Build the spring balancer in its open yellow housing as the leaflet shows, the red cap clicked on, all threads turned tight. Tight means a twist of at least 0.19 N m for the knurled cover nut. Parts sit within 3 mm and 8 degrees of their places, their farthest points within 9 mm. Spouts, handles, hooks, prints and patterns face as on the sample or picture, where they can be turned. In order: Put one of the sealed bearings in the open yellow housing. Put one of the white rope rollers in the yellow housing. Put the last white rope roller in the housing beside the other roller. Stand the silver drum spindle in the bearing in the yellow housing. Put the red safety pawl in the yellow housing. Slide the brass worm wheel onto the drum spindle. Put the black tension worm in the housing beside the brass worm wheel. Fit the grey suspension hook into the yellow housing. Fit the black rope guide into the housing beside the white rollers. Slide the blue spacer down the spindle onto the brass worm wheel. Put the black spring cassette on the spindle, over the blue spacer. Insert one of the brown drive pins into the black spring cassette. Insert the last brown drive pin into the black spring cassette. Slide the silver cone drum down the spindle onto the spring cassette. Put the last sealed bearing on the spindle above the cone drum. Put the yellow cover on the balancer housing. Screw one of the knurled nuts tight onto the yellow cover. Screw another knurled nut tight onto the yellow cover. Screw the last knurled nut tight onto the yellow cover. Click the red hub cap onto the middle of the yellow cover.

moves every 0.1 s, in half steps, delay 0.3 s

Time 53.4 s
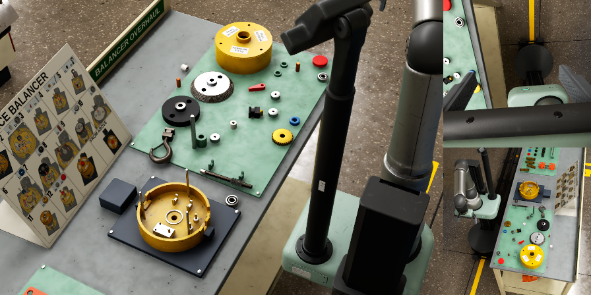C548 R614746579500600500590500456110e601700491

hold
B500500502
B500500507
B500500513
B500500520
B501500527
B501500533
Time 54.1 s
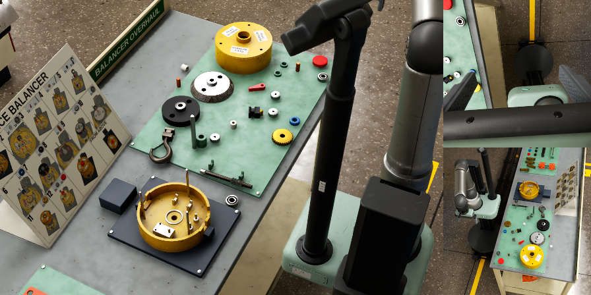C548 R613746579500600500591500458110e600700491

B500500539
B500500545
B501500551
B501500556
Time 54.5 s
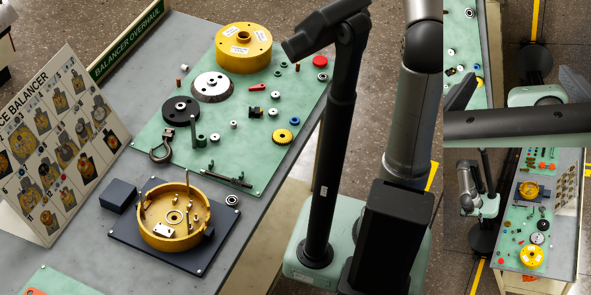C548 R602746581500600500594500466110e598700491

B501500561
B501499565
B501499569
B501500573
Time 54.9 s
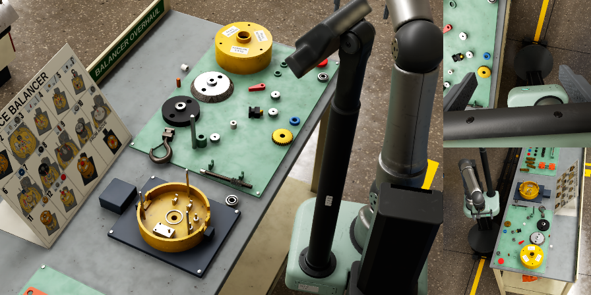C548 R584746581500600500598500481110e594700492

B501500576
B501499578
B501499580
B502499582
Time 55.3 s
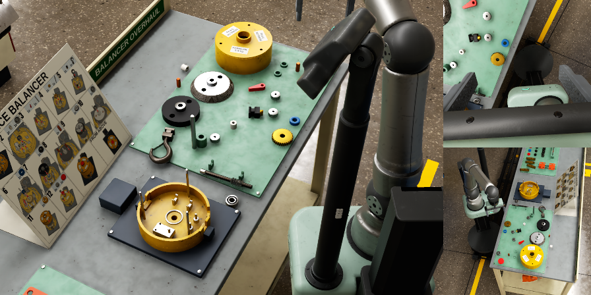C548 R559746576500600500600500503110e589700491

B502499583
B501499583
B500499583
B501499583
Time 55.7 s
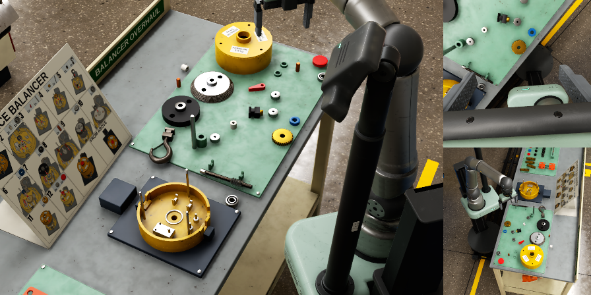C548 R534746564500600500596500528110e584700489

B501499581
B501499579
B501499577
B500499574
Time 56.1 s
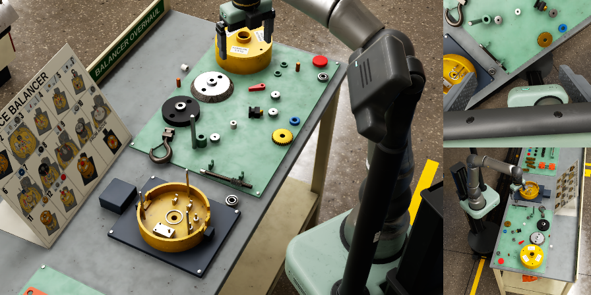C548 R511746545500600500586500551110e578700486

B500499571
B501499567
B501499563
B500499559
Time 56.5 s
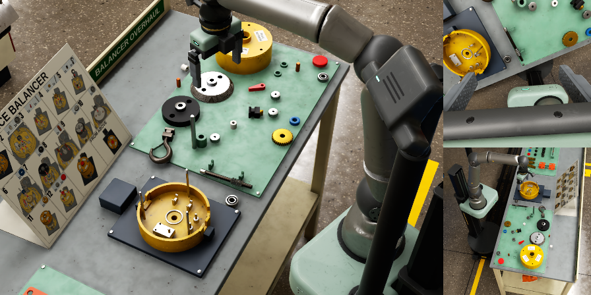C548 R496746523500600500572500570110e575700481

B500499554
B500499548
B500499542
B500500536
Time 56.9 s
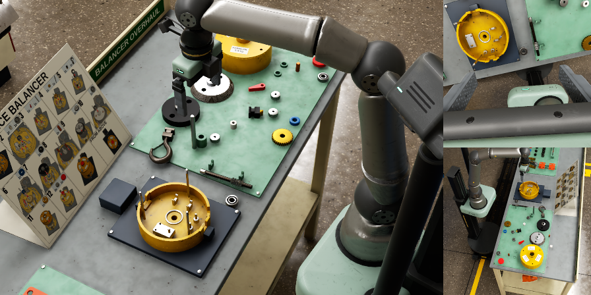C548 R487746503500600500557500582110e573700477

B500500530
B500500524
B500499518
B500500511
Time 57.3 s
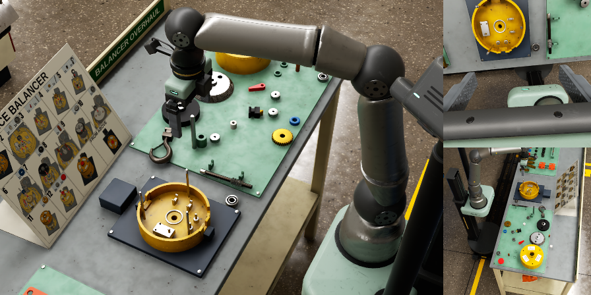C548 R484746490500600500546500589110e572700474

hold
hold
hold
hold
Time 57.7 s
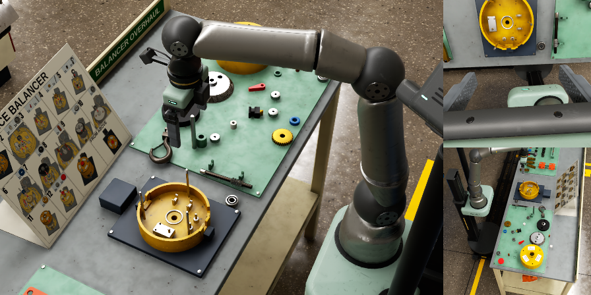C548 R483746484500600500542500591110e572700472

hold
R510506515500500500460
R521516532500500500460
R538526555500500500460
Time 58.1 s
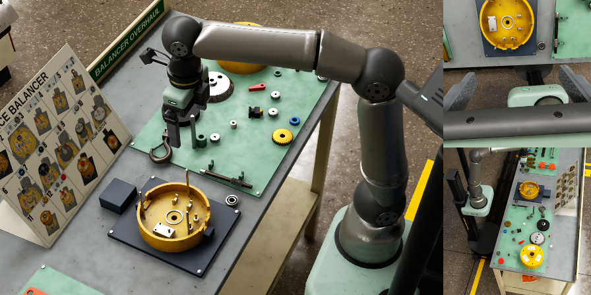C548 R483746484500600500542500591110e572700472

R553534574500502500475
R562540586
R566544593
R567544595
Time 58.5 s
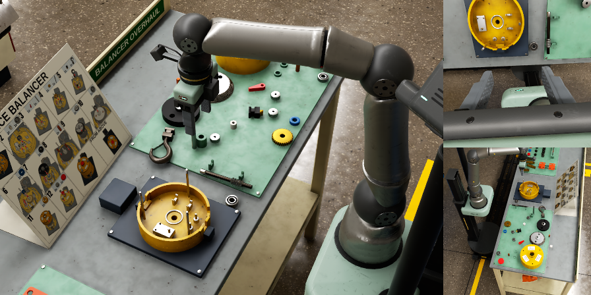C548 R489750493500600500542500591050e576699474

R567544595
R567546595
R567544595
R567544595500502500500
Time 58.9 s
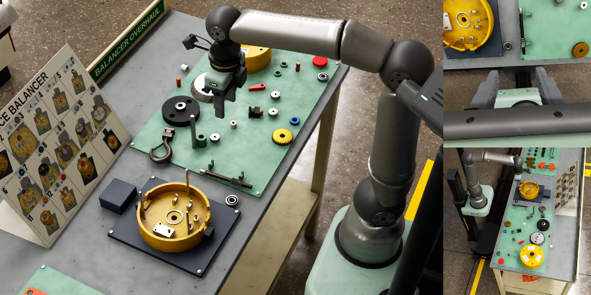C548 R504760514500600500543500590049e585698476

R567544595
R565544594
R567544595
R567546595503502499500
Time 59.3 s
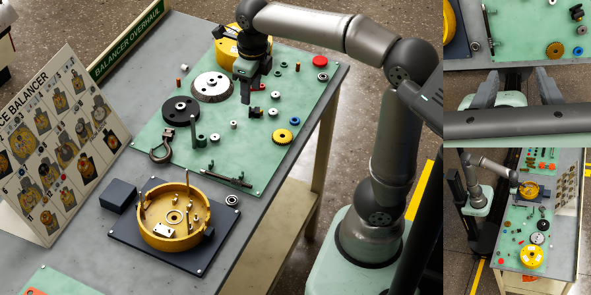C548 R519770535500600499544501590049e588698477

R567546595
R567546595
R567544595
R567544595e432522554
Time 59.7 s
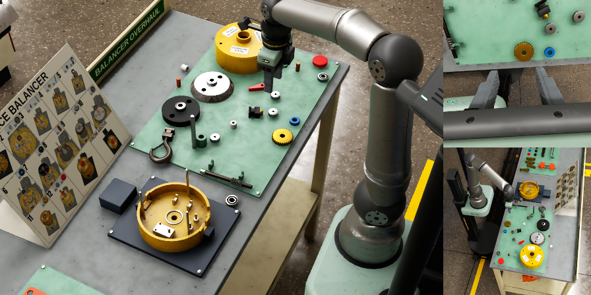C548 R534780556500600500544500590049e581699480

R567544595
R565544594501502498500
R567546595
R567546595
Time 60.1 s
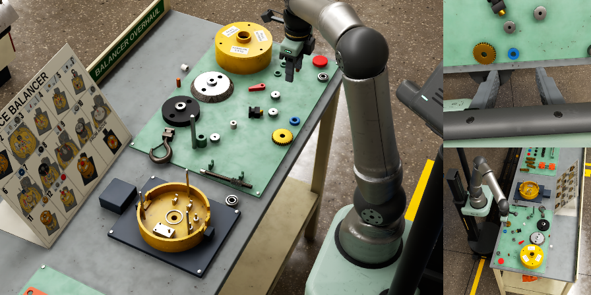C548 R549790577500600500545500590049e568702491

R565544594502500501500
R561542588
R553538579
R539526558
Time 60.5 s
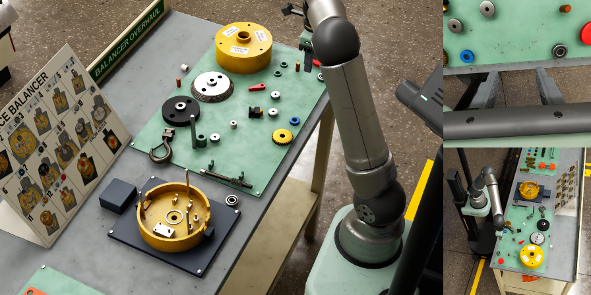C548 R564800598500600499545500589049e558711510

R524516536e500526534
R509508516
R502502505500502500500
hold
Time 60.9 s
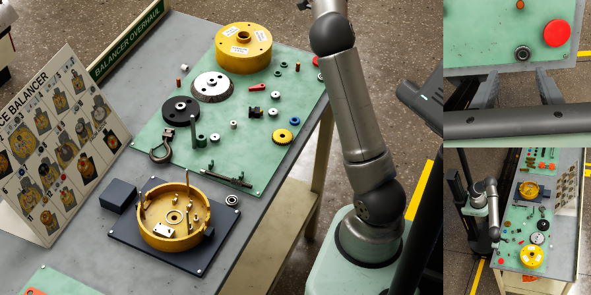C548 R575807613500600500545500589049e559721527

hold
R498514499
R498528499
R499540502
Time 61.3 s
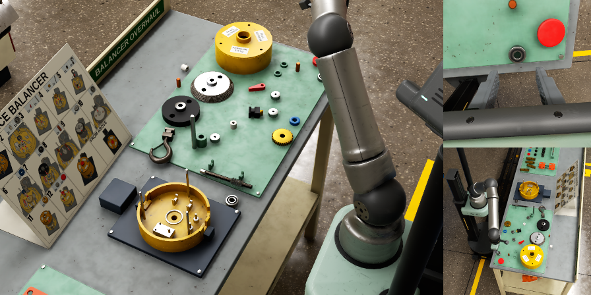C548 R576808614500600500546500589049e559723529

R499544502
R500548500
R500548500
R500544500
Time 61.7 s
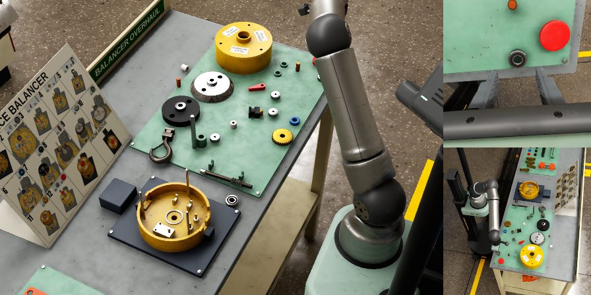C548 R575814614500600500546500589049e559724530

R500540500
R500530500
R500520500
R500510500
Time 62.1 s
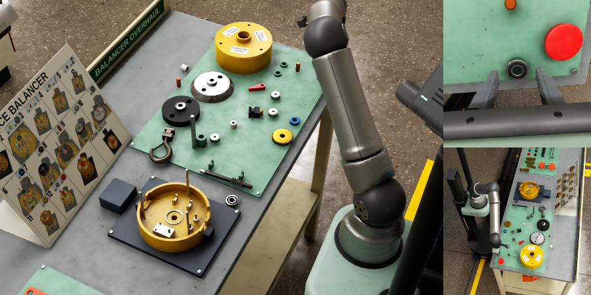C548 R575825614500600500546500589049e558728534

R500504500
hold
hold
R500498500500500500460
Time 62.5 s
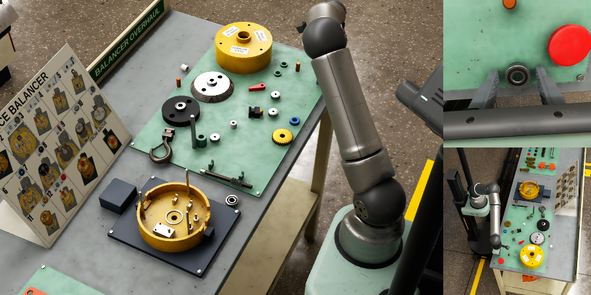C548 R575828614500600500546500589049e557729535

R500498500500500500460
R500500500500500500463
hold
R498498499
R495484493
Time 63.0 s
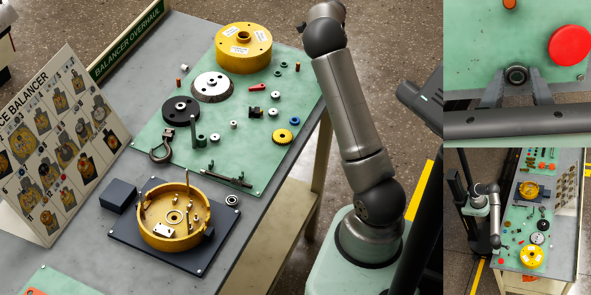C548 R575828614500600500546500589032e557729535

R490470481
R473464453e486464451
R455464428
R443468408
R441478400
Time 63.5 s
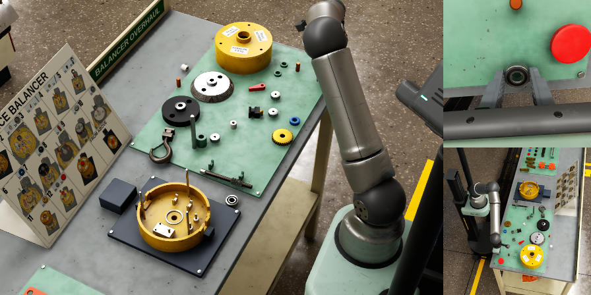C548 R574825612500600500546500589032e557727533

R436486395
R435490394
R436492395e509464416
R436492395
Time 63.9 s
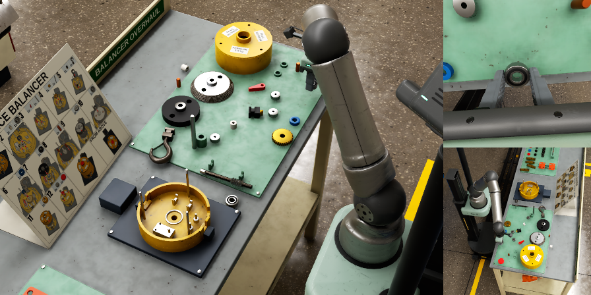C548 R562819593500600500546500589032e555715515

R436492395
R436492395
R435494397
R436494395
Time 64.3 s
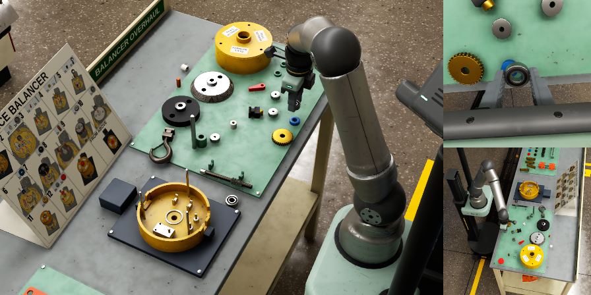C548 R548817570500600500546500589032e557707496

R436492395
R436492395
R436492395
R436492395
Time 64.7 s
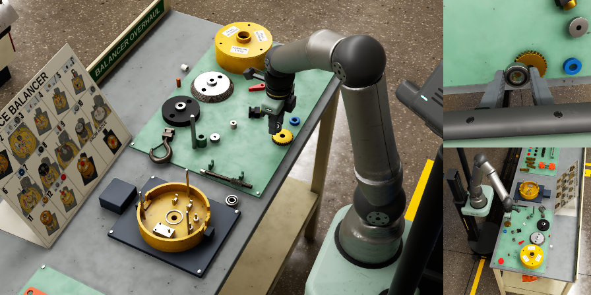C548 R534815547500600500546500589032e567701483

R436494395
R435494394
R434492396
R432492399
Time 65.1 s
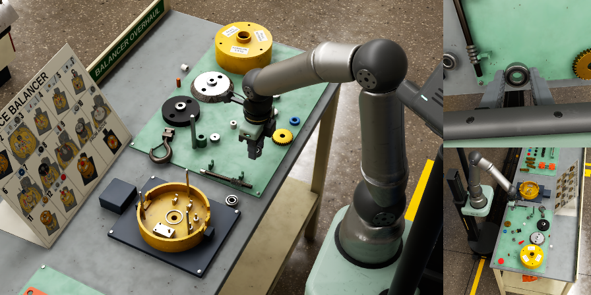C548 R519814524500600500546500589032e574700478

R424494404
R417494409e448510465
R410494422
R404496439
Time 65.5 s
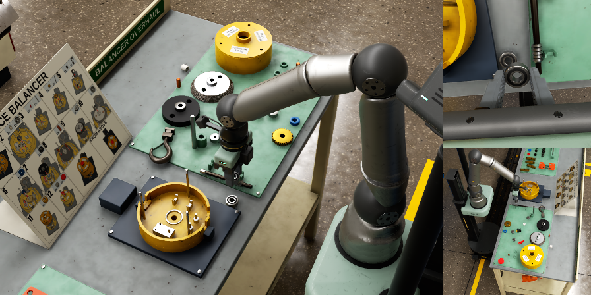C548 R505812501500600500546500589032e572700474

R403506465
R407514486
R436522497
R468524501
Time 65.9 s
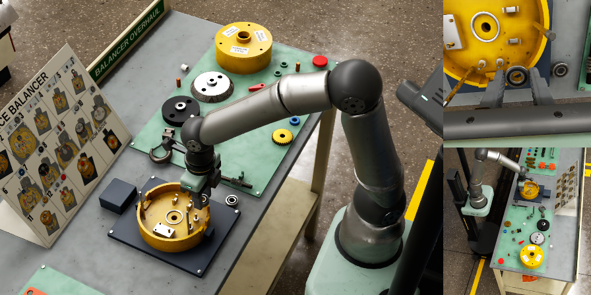C548 R485811484500600500546500589032e559703466

R490516501
hold
hold
hold
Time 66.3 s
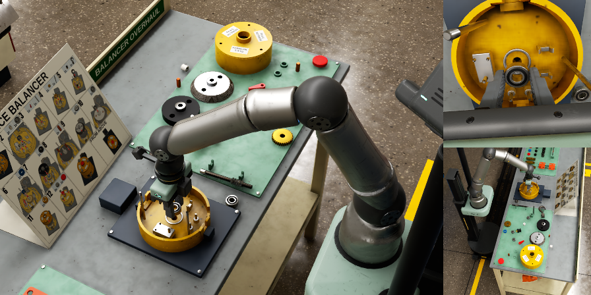C548 R471815482500600500546500589032e545709463

hold
R502512501
R501526503
R499528502
R500522500
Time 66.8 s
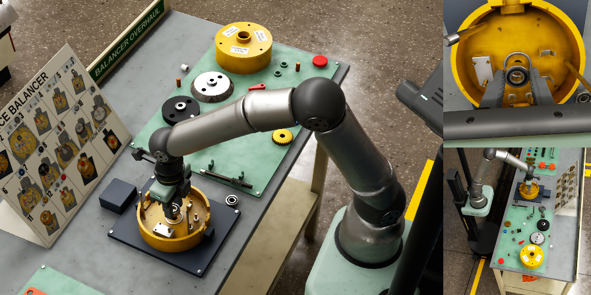C548 R470816482500600500546500589032e545709463

R501520498
R500520500
R500522500
R502530501
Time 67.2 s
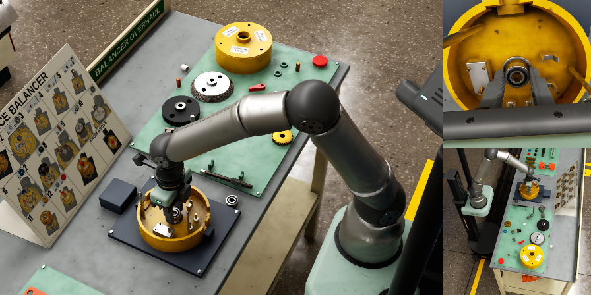C548 R470821482500600500546500589032e542711463

R503532499
hold
hold
R503516499
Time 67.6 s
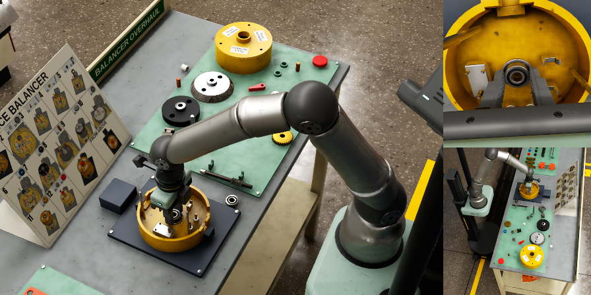C548 R470822482499600500546501589032e541711463

R503504499
R503502499
R501500498
hold
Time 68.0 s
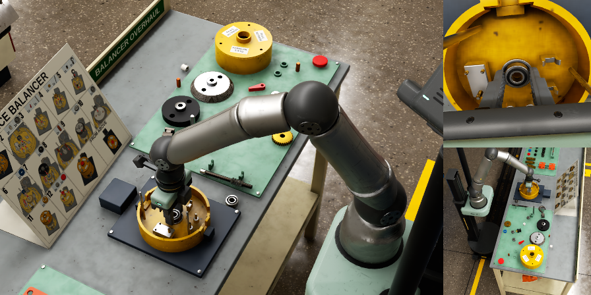C548 R470823482499600500546500589032e541711462

hold
R500500500500500500510
hold
hold
hold
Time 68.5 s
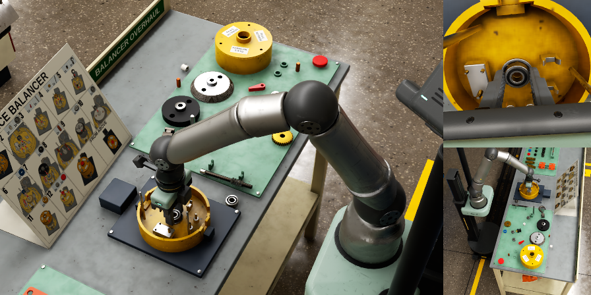C548 R470823482500600500546500589032e541711463

R500498500
R500484500
R499464502
R493436510
R486418522502500501500
R472428544503500506500
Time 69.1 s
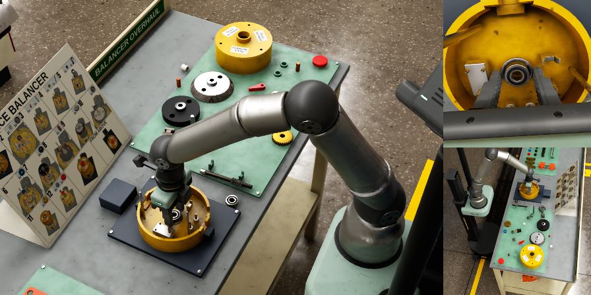C548 R470821482500600500546500589042e542711463

R460450565506502510500
R457478588506502510500e477512513
R463498605507502513500
R479508618508502515500
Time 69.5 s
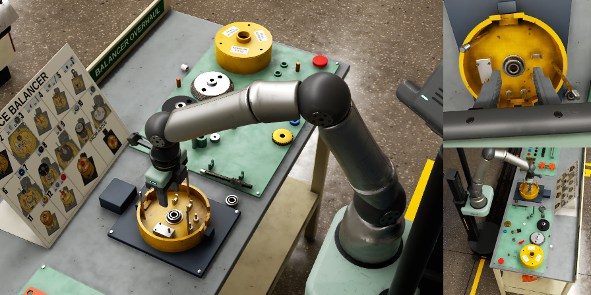C548 R467806487497600501546500589042e547708465

R495510622508502515500
R507512622508502514500
R509514621508502514500
R515514620509502516500
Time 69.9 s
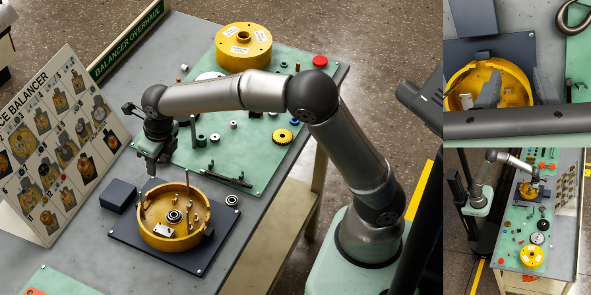C548 R460804509488599506548500588042e542710470

R517514619509504516500
R519512620508504514500
R518512621508502514500
R519514620508502514500e495514556
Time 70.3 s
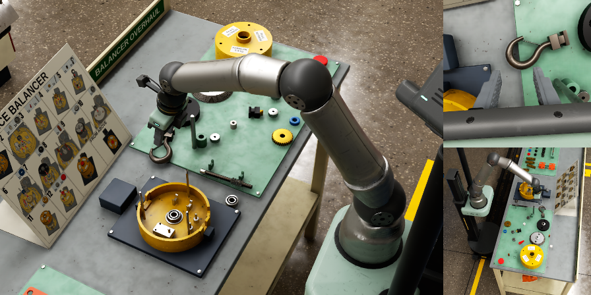C548 R462807536477597513549500587042e541712480

R519512620509502516500e495518559
R517514619508502515500e500520566
R521512621508502514500
R520512618510502515500
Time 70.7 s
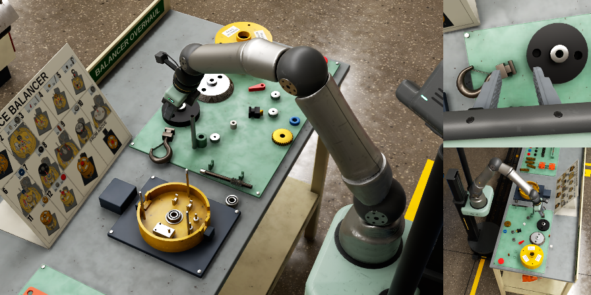C548 R466809563468593519551500586042e540714492

R520514618510502515500
R519516620508502514500
R518518617508502514500
R519520608508502514500
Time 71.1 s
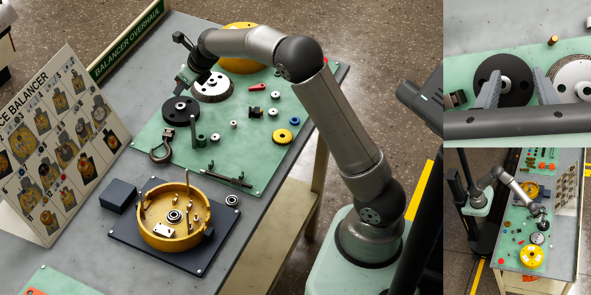C548 R471812589458587526552500585042e540719508

R516524593507502513500
R510526565504502509500
R504522534
R500512513
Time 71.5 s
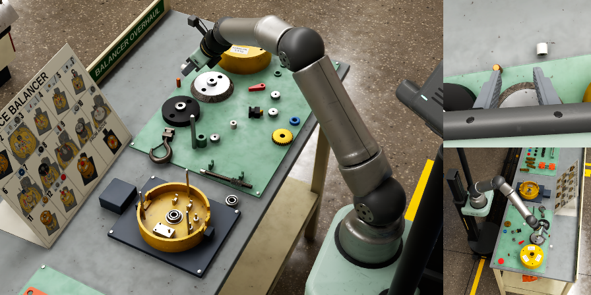C548 R475816615450581532553500585042e544728526

R500504504502500501500
hold
hold
R489514503500502500492
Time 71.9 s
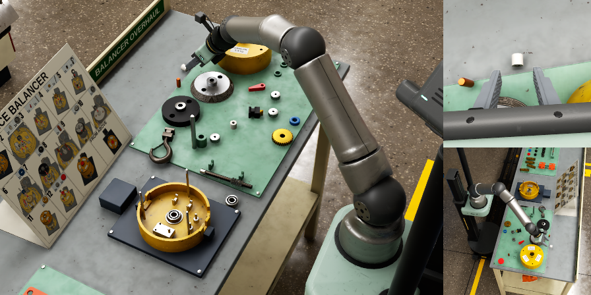C548 R477821625447578533554500584042e546734533

R482526508500504500500
R477534513
R479530514500502500500
R483526511
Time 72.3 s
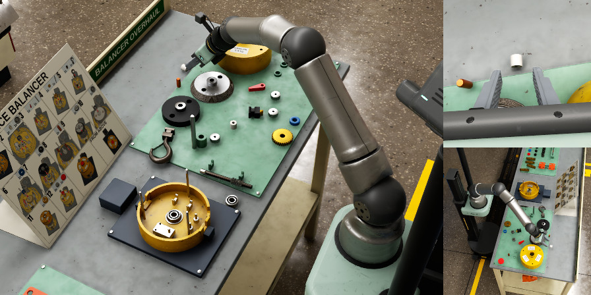C548 R476822625447578534554500584034e545735534

R487518507
R494508503
hold
hold
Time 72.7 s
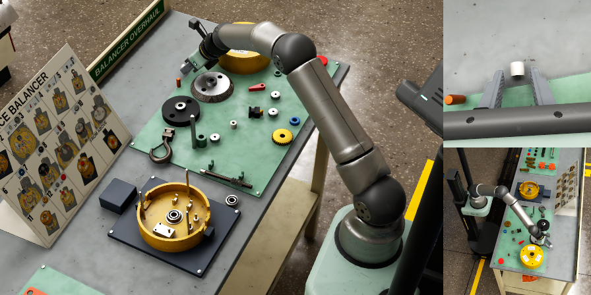C548 R471829628448578535556500583034e541742537

hold
R500500500500500500466
hold
hold
hold
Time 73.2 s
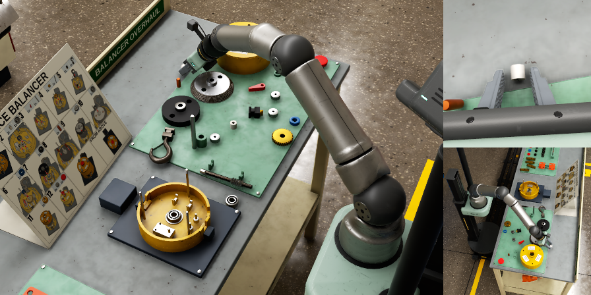C548 R471830628448578535556500583034e541743537

R500492500500502500500
R500474496e490488481
R499456477497506494500e477472458
R496442448492514486500
R495440422487524482500
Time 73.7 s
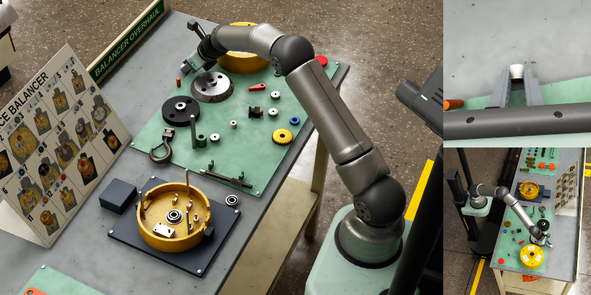C548 R471829628448578535556500583016e541742537

R493450400480530478500
R493460387477532476500
R492468380475534475500
R493474375472536476500
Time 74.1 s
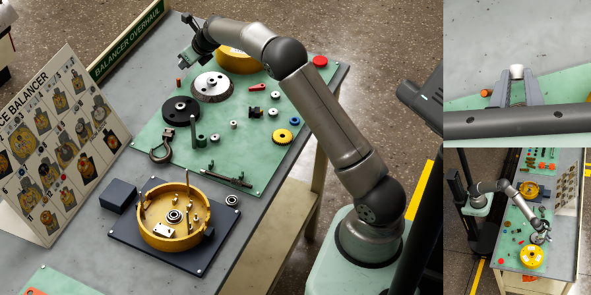C548 R470818618458584535564500576016e534734523

R491480374471536478500
R491480374469536481500e478498440
R490480372468536483500e485498448
R488480371467536485500e491496459
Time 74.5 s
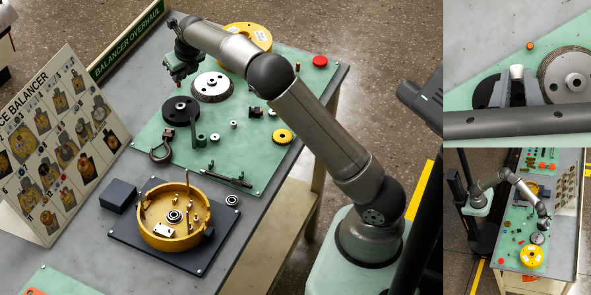C548 R468810592481595526582500558016e525729503

R488478371466534488500e496494466
R487478370465534490500
R485478369464536492500
R485476369463536493500
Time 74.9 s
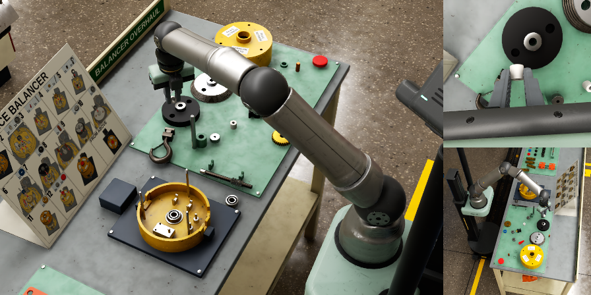C548 R466805565497600507594500534016e522728491

R485476369463536496500
R487476368463534501500
R494476369462534502500e537466465
R503476372463536505500e547460464
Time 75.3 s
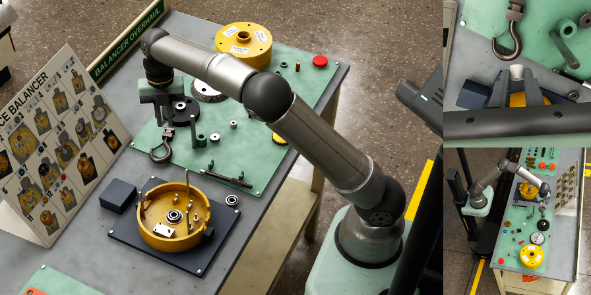C548 R462800536501598480600500507016e523725484

R512478372465536506500
R532480378466534509500
R549486388467534511500
R561500404467534514500
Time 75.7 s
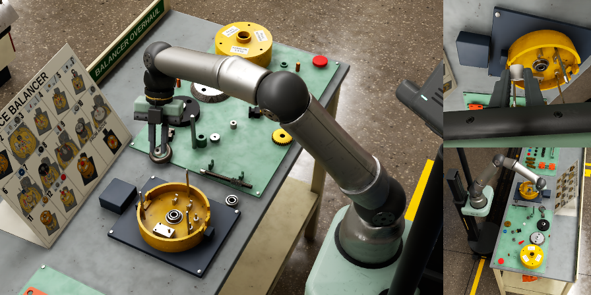C548 R461795508491589456598500481016e532717477

R568520416469532515500
R560546435475526512500
R542570457485518508500
R521572477491510504500
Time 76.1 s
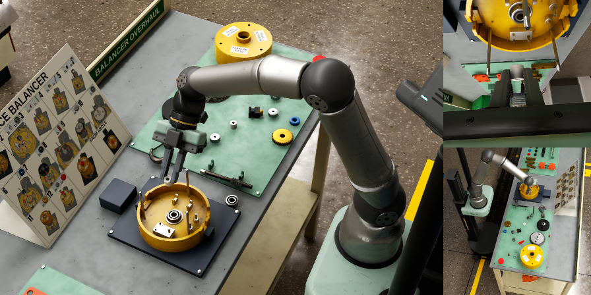C548 R470792483469574440589501455016e553705473

R509556491
R503532499
R502514501
hold
